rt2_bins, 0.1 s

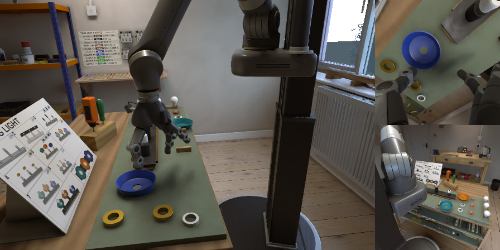R 378 448 121, 0 0 -100, -45 -89 1, 98, tips 0 -62 176, 30 125 157, 0 60 178, -30 125 157. Base. Camera 123 1091 476, 21 -91 -35, -98 -21 -3

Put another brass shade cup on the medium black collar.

0 119 147 124 129 128 133 90 128 128 128 128 128 128 128 128 128 128 128 128 128 128 128
